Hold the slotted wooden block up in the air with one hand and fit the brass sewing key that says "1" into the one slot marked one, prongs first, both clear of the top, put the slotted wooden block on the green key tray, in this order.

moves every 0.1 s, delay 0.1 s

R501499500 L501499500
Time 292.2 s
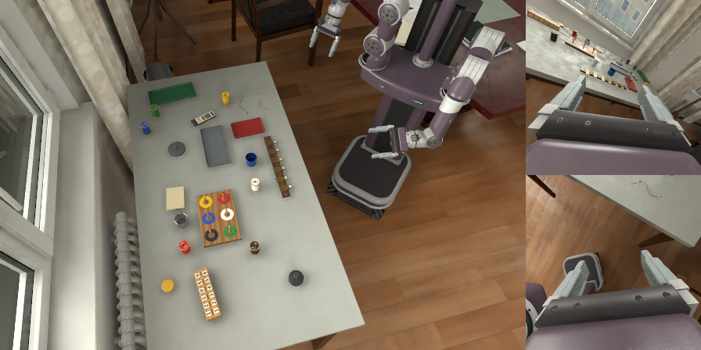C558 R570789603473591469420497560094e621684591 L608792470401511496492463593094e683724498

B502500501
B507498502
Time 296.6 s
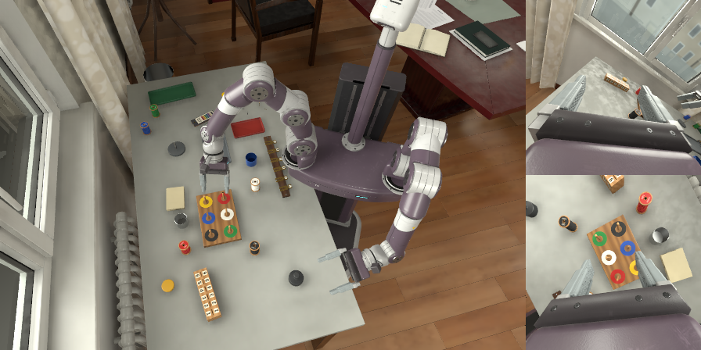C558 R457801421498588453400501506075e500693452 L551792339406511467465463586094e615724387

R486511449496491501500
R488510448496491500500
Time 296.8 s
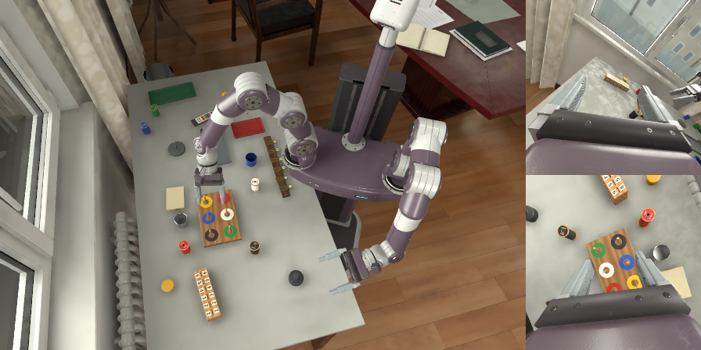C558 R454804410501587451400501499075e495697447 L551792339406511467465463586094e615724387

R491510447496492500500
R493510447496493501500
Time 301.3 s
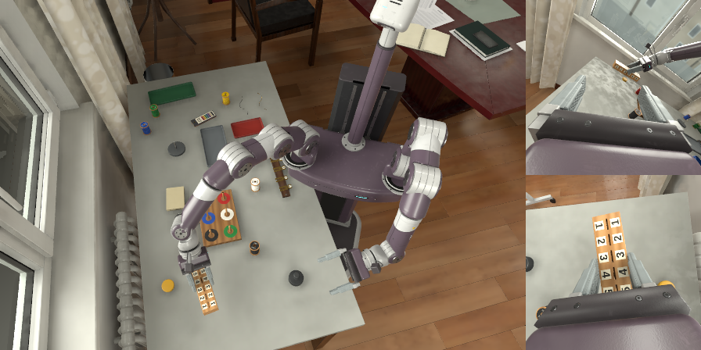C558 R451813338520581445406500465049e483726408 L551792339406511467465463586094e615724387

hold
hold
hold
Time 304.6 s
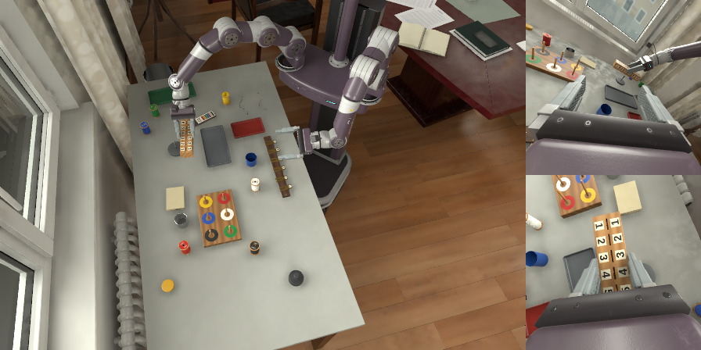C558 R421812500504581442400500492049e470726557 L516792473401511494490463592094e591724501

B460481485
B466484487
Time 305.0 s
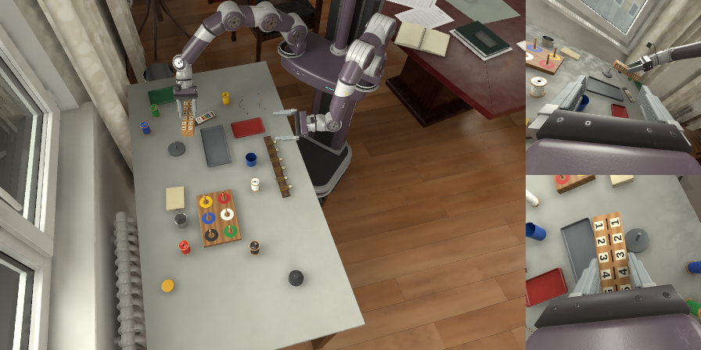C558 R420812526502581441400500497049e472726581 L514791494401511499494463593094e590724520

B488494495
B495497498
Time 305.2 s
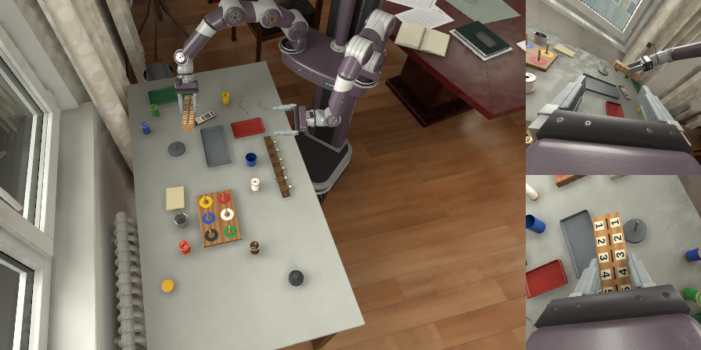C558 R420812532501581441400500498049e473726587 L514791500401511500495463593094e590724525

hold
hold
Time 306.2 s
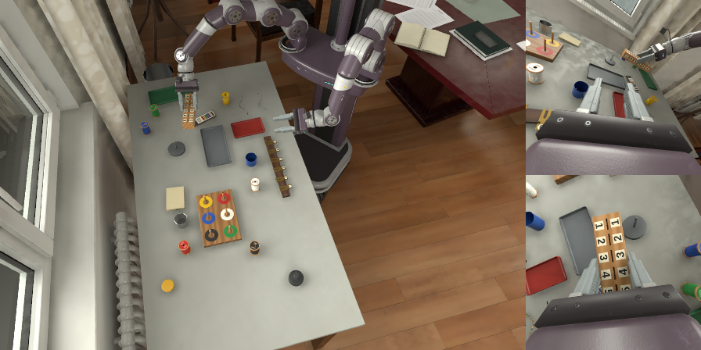C558 R420812534501581442400500498049e473726589 L515799498404527499490468594041e590723525

L513525489495500482500
L514524488495500483500
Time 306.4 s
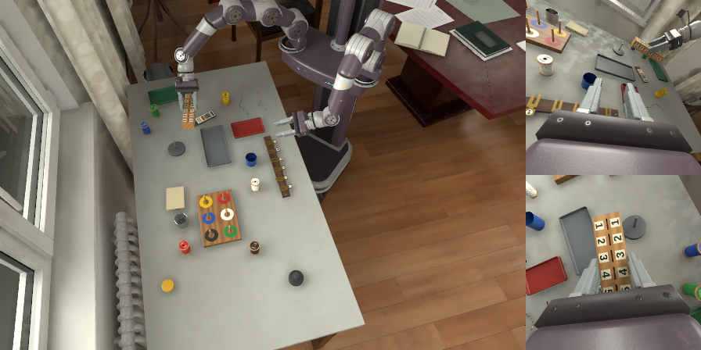C558 R420812534501581442400500498049e473725589 L517804496408539497486473595041e590722525

L516524487495499483500
L518523486495499482500
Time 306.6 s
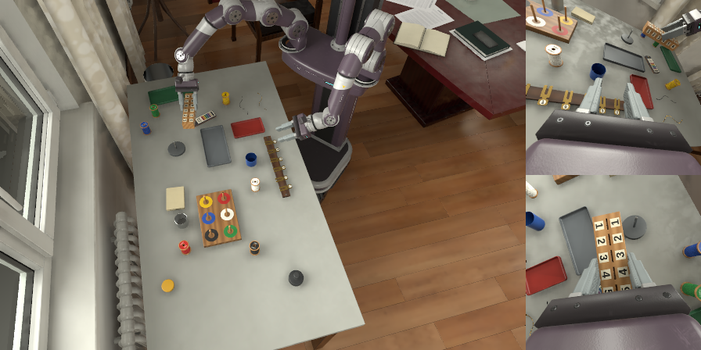C558 R420812534501581442400500498049e473725589 L520810494413550496483478596041e590722524

L521523487495499482500
L522523486495499483500
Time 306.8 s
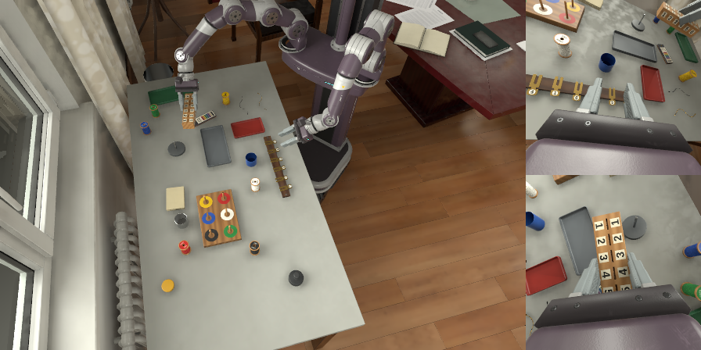C558 R420812534501581442400500498049e473726589 L523815491420560494480484597041e590721523

L523524486496499483500
L522524486496499483500
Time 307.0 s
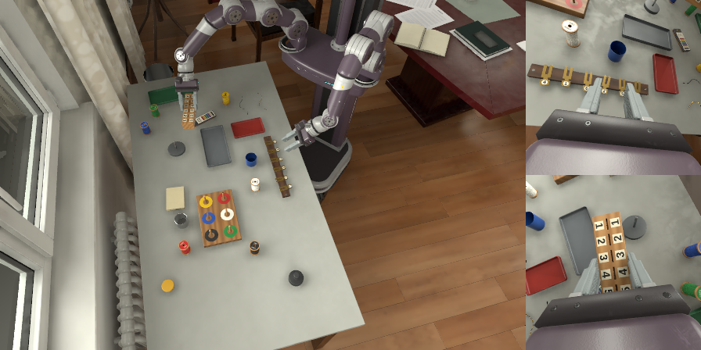C558 R420812534501581442400500498049e473725589 L527820488428569491478490597041e589721522

L519520489496499486500
L514514493497499490500
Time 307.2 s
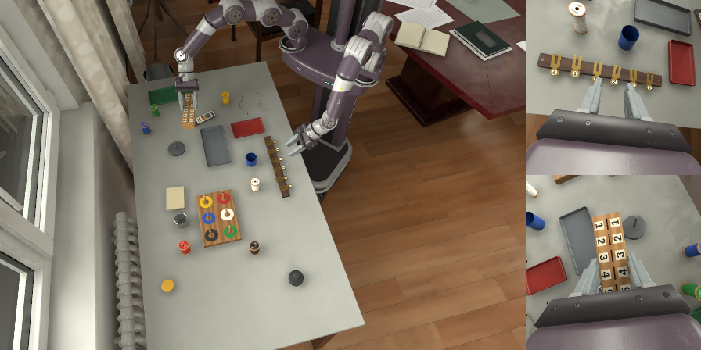C558 R420812534501581442400500498049e473725589 L532825485437577489477495597041e588721521

L508506496498500495500
L504502499
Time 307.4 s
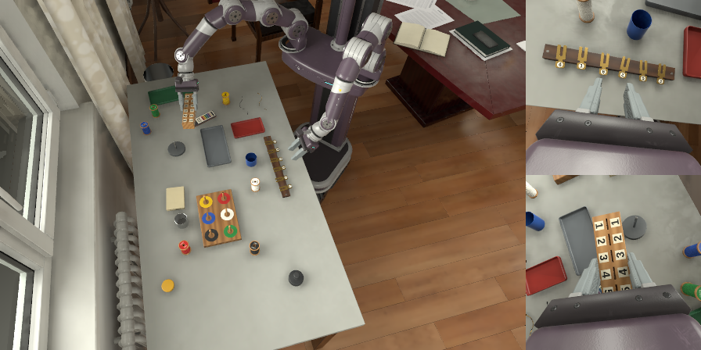C558 R420812534501581442400500498049e473725589 L535829483443581487476499597041e588722520

hold
hold
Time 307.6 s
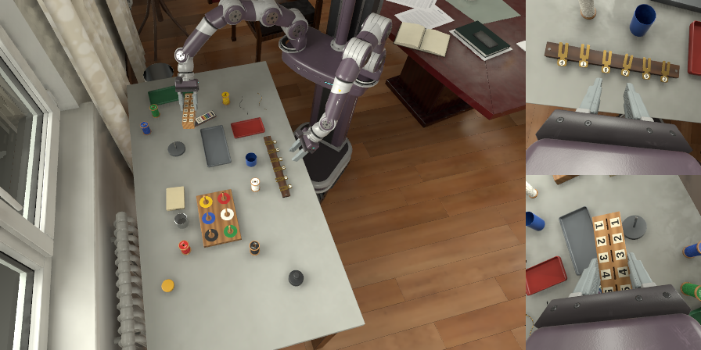C558 R420812534501581442400500498049e473725589 L535829483444582486476500597041e588722520

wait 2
L502498501
hold
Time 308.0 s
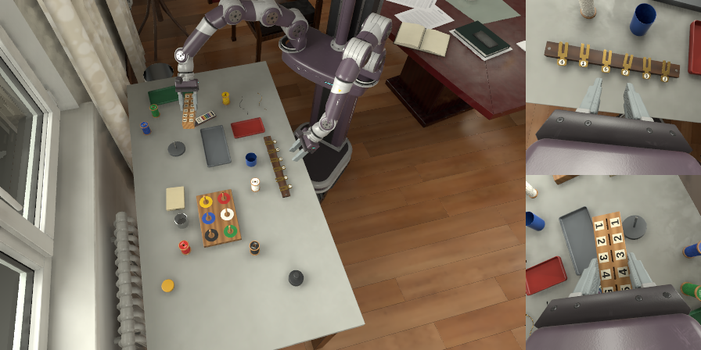C558 R420812534501581442400500498049e473725589 L535829483444582486476500597041e588722520

hold
hold
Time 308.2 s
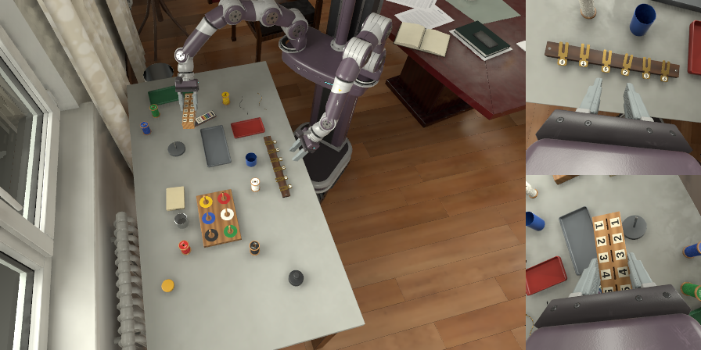C558 R420812534501581442400500498049e473725589 L535829483444582486476500597041e588722520

L498502492500499500496
L494504483500498500500
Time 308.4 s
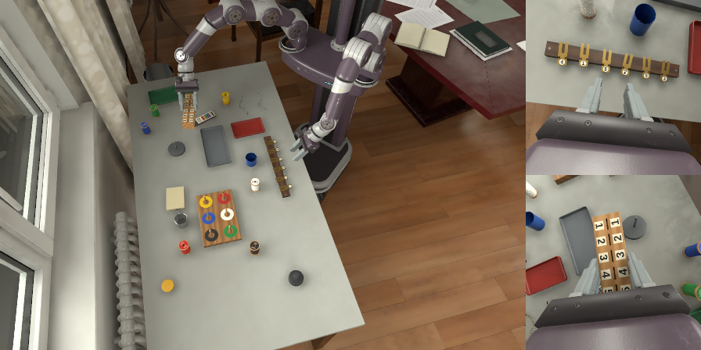C558 R420812534501581442400500498049e473725589 L535829483444582486476500597041e588722520

L490506472500497500500
L488507465500496500500
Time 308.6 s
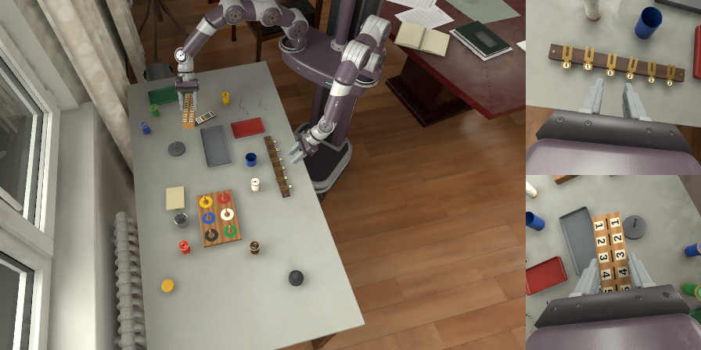C558 R420812534501581442400500498049e473725589 L534830478445582486475500597037e586724517

L487508463500496500500
L488509466500496500500
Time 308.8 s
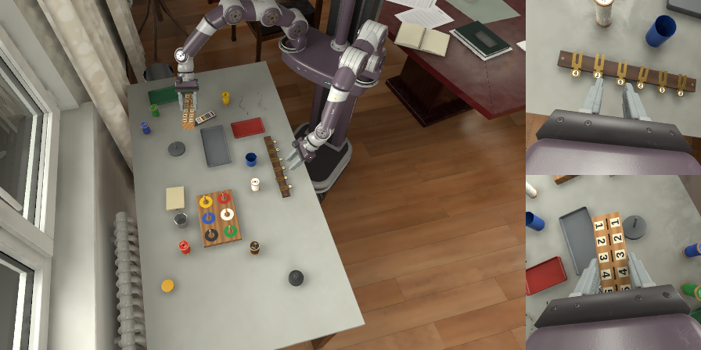C558 R420812534501581442400500498049e473725589 L531832470445582484472500596037e584726513

L492511477
L497512490
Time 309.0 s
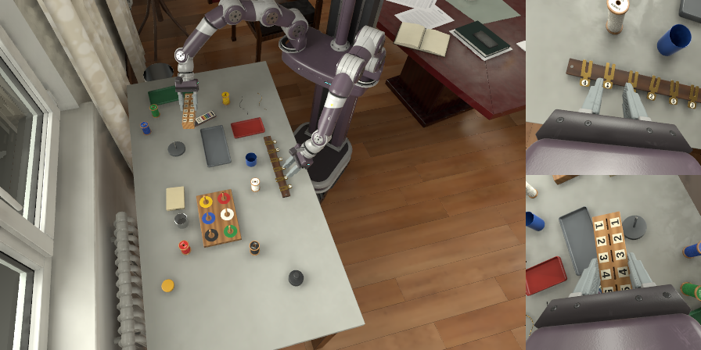C558 R420812534501581442400500498049e473725589 L528835464446582484470499595037e582730508

L500507498
hold
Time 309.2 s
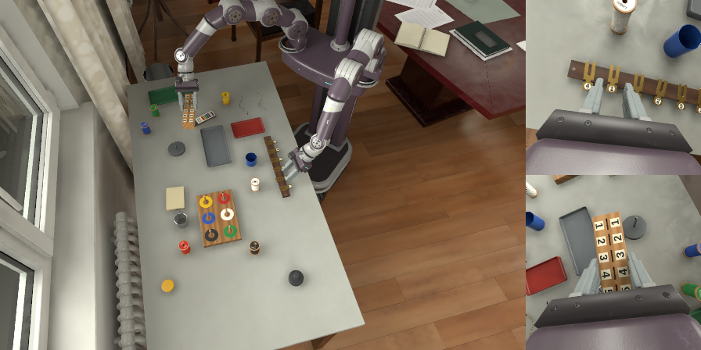C558 R420812534501581442400500498049e473725589 L527837462446582483469499595037e581733506

L502499500
hold
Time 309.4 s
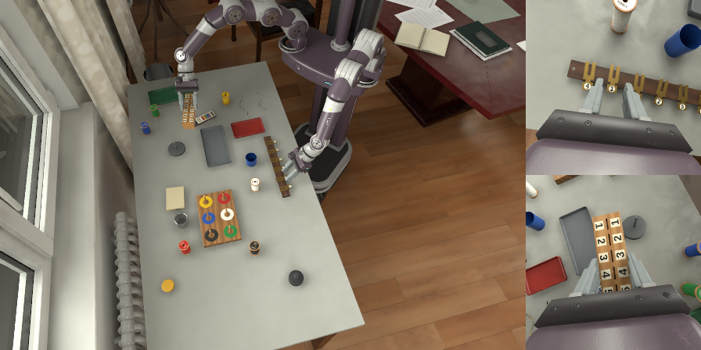C558 R420812534501581442400500498049e473725589 L527837462446582483469500595037e581733506

hold
hold
L499503500499500501494
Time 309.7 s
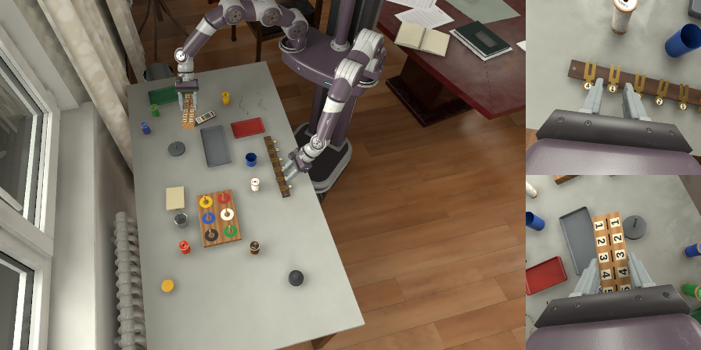C558 R420812534501581442400500498049e473725589 L527838462446582483469500595037e581734506

L498507500
L499508500
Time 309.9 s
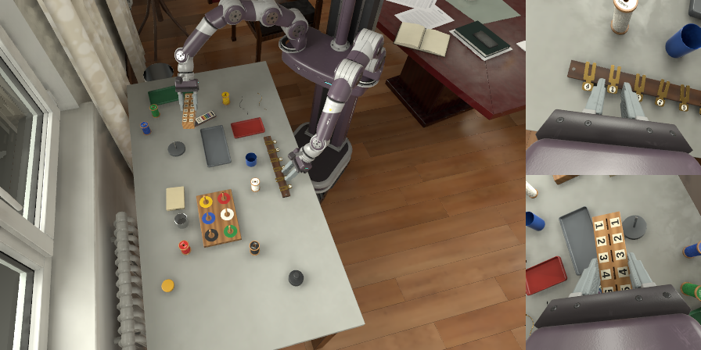C558 R420812534501581442400500498049e473725589 L527839462445582482469500595031e581734506

L501506500
L502504500
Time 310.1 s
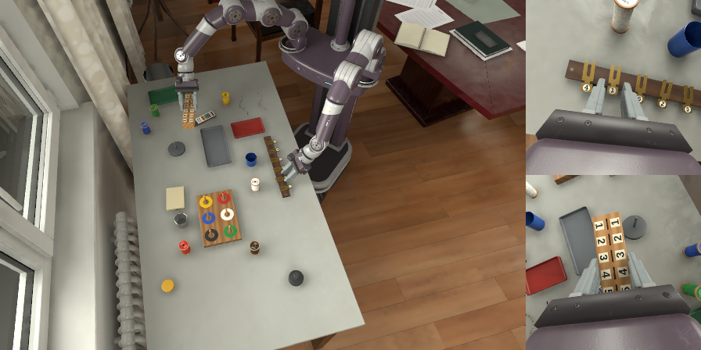C558 R420812534501581442400500498049e473725589 L527840462445582482469500595031e580736506

L502503500
L501502501
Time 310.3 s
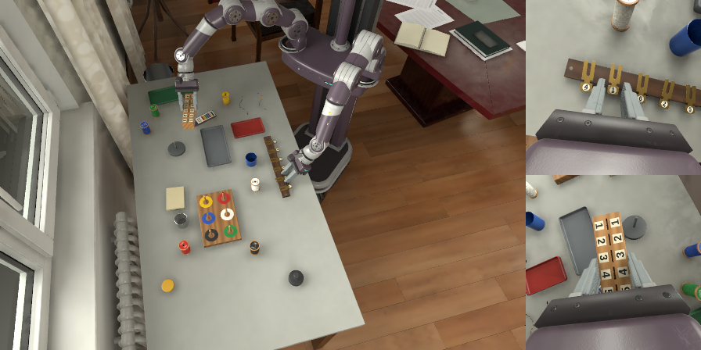C558 R420812534501581442400500498049e473725589 L527841462445582482469500595031e580737506

L501501501
hold
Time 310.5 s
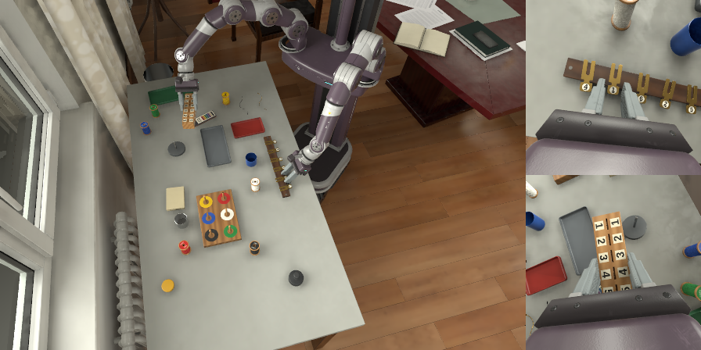C558 R420812534501581442400500498049e473725589 L527842462445582482469500595031e580738506

hold
L501500500500500500469
hold
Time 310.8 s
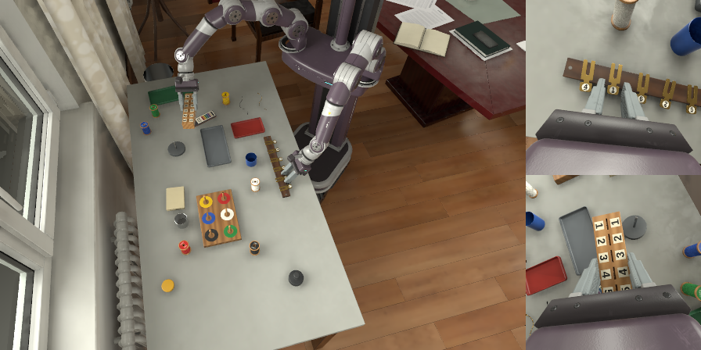C558 R420812534501581442400500498049e473725589 L527842462445582482469500595031e580738506

hold
hold
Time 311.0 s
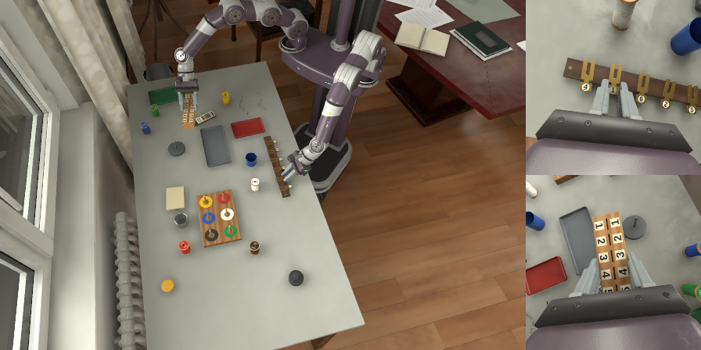C558 R420812534501581442400500498049e473725589 L527842462445582482469500595019e580738506

L501495500
L501487500
L501476501
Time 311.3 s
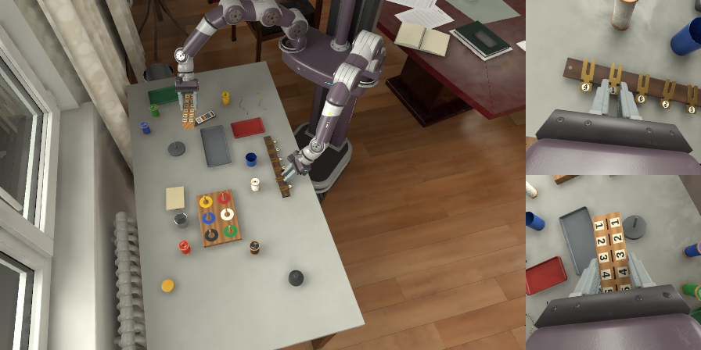C558 R420812534501581442400500498049e473725589 L527842462445582482469500595019e580738506

L501467501
L501461501
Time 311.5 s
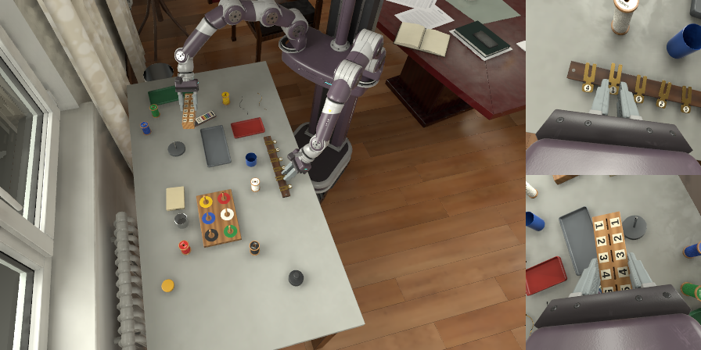C558 R420812534501581442400500498049e473725589 L527837462445582482469500595019e581734507

L501458501
L501461500
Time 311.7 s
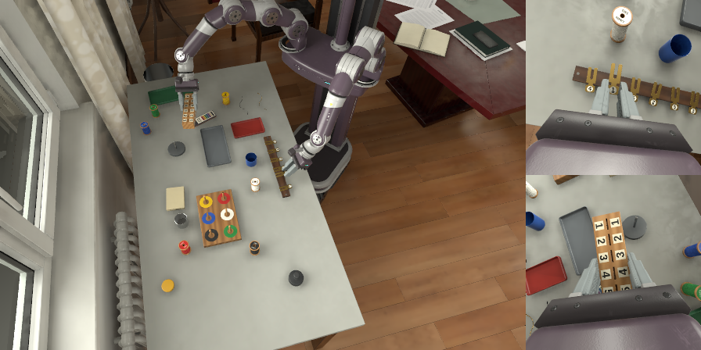C558 R420812534501581442400500498049e473725589 L527829462445582482469501595019e581727508

L501469500
L501481501
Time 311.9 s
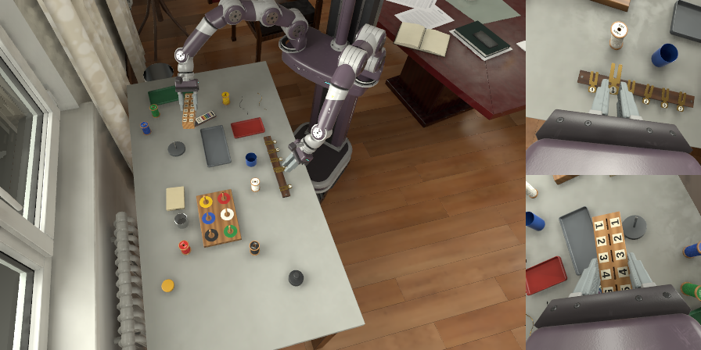C558 R420812534501581442400500498049e473725589 L527821462445582482469501595019e583721510

hold
L501498500
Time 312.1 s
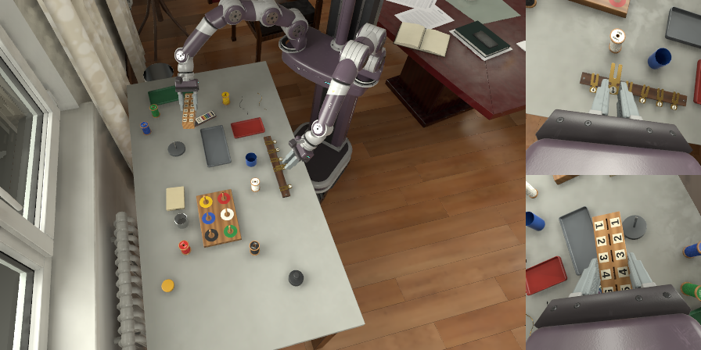C558 R420812534501581442400500498049e473725589 L527817462445582482469500595019e583717511

L502499500
hold
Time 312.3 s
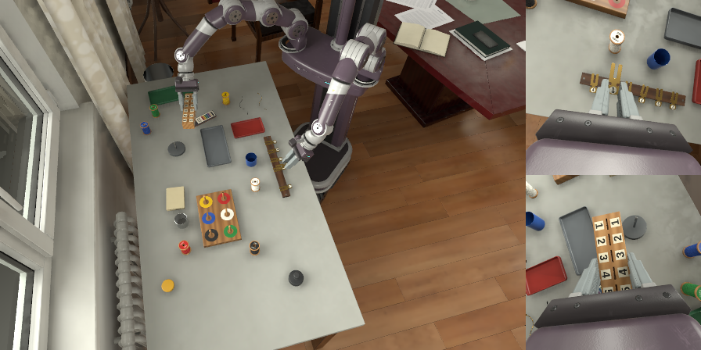C558 R420812534501581442400500498049e473725589 L527817462445582482469500595019e583717511

R505498501500498502500 L501497505501500499500
R510497502500495504500 L498495513504499498500
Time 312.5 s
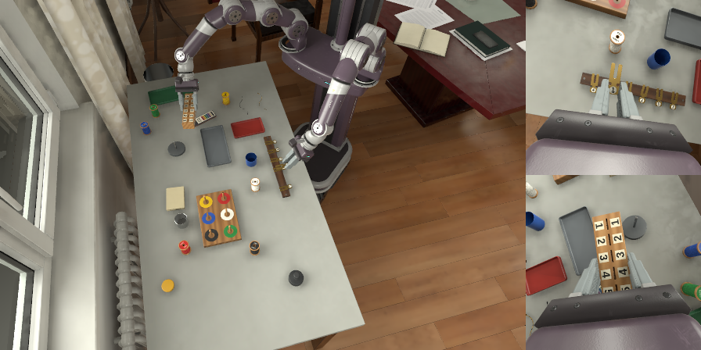C558 R420812534501581442400500498049e473725589 L527816462445582482469500595019e583717511

R516495503501492507500 L496492524507497497500
R521493504501489510500 L494490534510496495500
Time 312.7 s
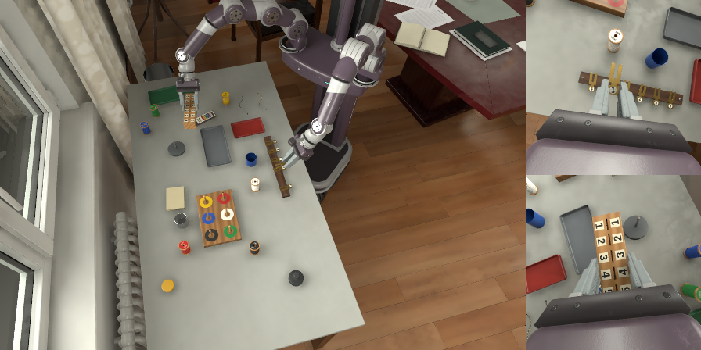C558 R422812534501581442400497495049e474724589 L526816464447583484469498595019e583715512

R525492505501487512500 L492488539512495494500
R526492505501486512500 L492488542513495493500
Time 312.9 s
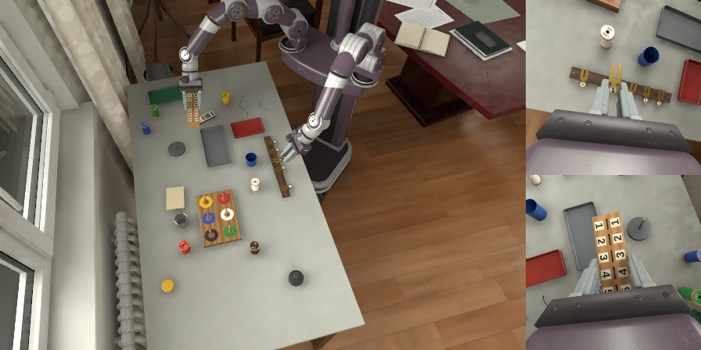C558 R426811535499582442401490487049e476720589 L525814471450586488466493594019e581712514

R526493505502486511500 L491487543513495493500
R526493505502486511500 L491487544513495493500
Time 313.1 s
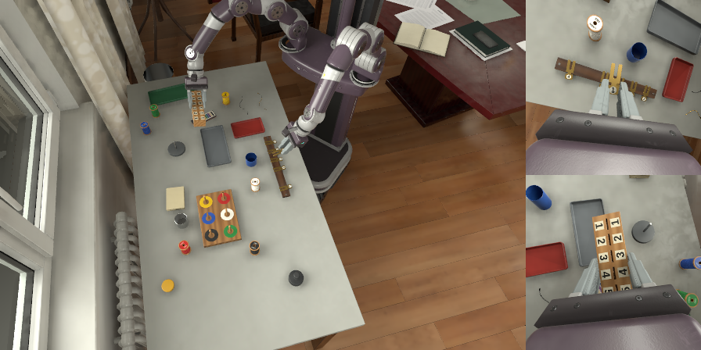C558 R431810536497582443404481478049e480716590 L523811479454589494462487591019e579708518

R526493505501486512500 L490487544514495494500
R525493506501486512500 L490486543514495494500
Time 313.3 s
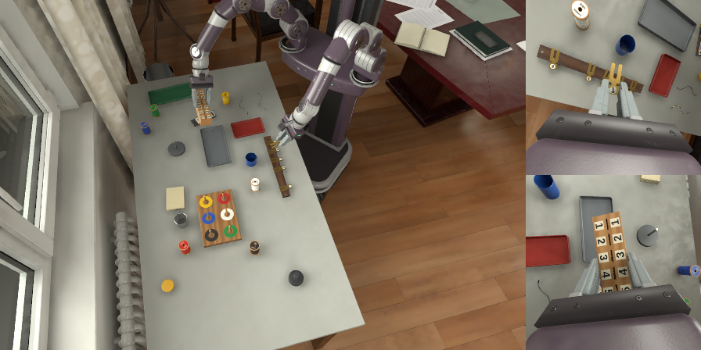C558 R436809537496583444409474468049e484712590 L521809488459591500457481588019e577705521

R525493506501487512500 L489486543514495493500
R525493506501486512500 L488486543513495493500
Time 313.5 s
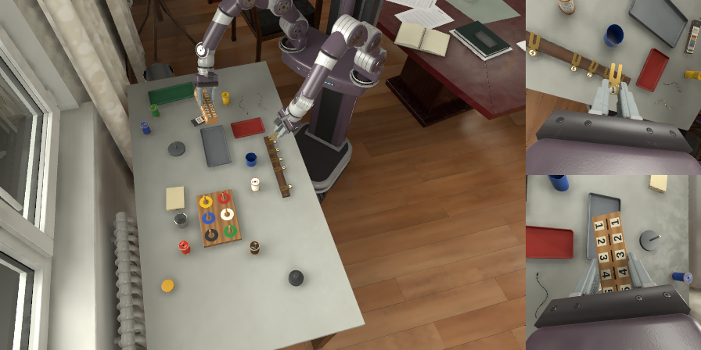C558 R441808538494583444415466459049e487709591 L518806497462592507453474584019e576703525

R525493506501486512500 L486486543513495494500
R524493506502486512500 L485486543513495494500
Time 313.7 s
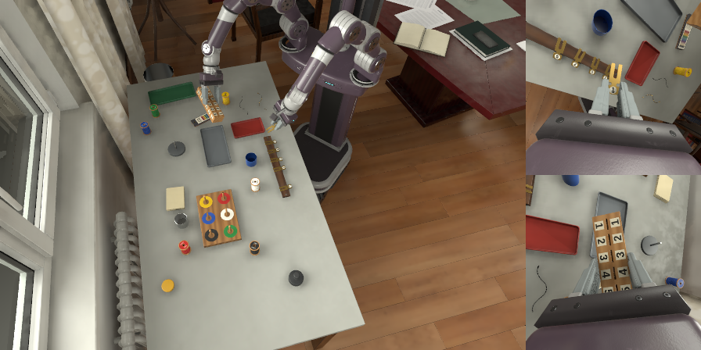C558 R446807539492583444423460451049e492706592 L516803506467593514448470580019e574701528

R524493506502486512500 L484486542513495494500
R524493506501486512500 L484486542513496494500
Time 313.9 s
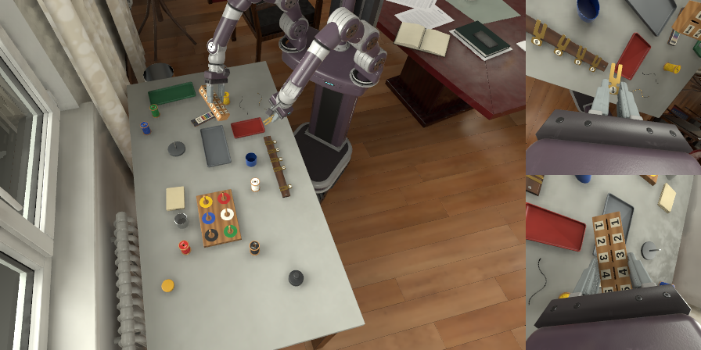C558 R451805540491583444432454443049e496704593 L512800515470593521444465575019e572701531

R524493507501486512500 L483486541513496495500
R524493507501486512500 L483486541513495495500
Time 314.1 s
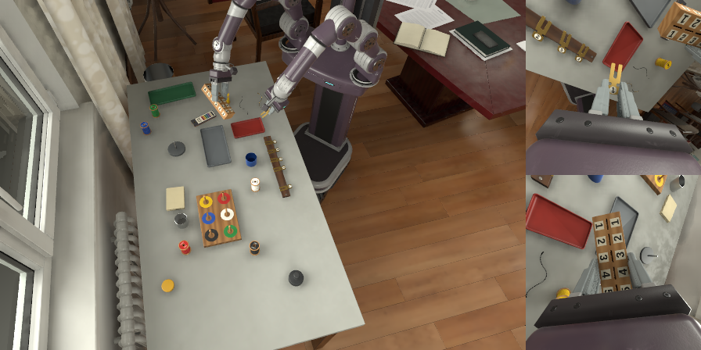C558 R455804541489582444443449436049e500702594 L509798523474592528440462570019e570701534

R525493507501487511500 L482487540512495495500
R524493507501487511500 L480489537511496495500
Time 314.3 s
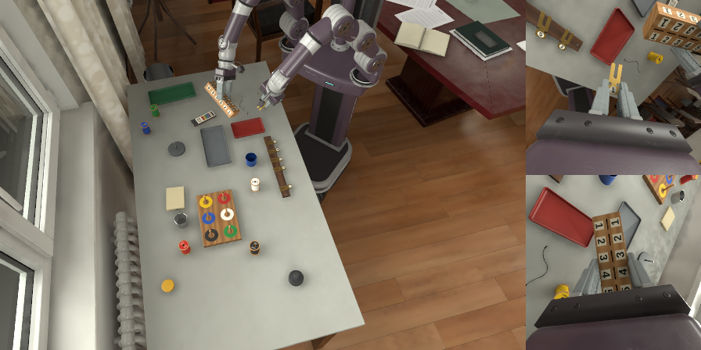C558 R460803543487582444454445430049e505701596 L505795532477591535436458564019e568702536

R521494506501488510500 L479496527509497496500
R515495504501491508500 L480507512506498498500
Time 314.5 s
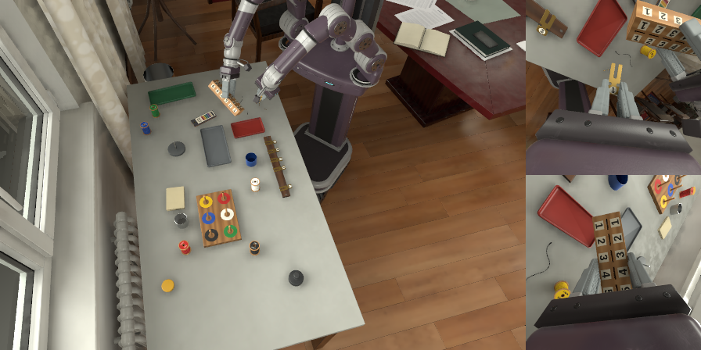C558 R465802544486581443466442426049e510700598 L501793539479589541432456559019e565703538

R510497502501494505500 L482512501
R505498501 L485513496
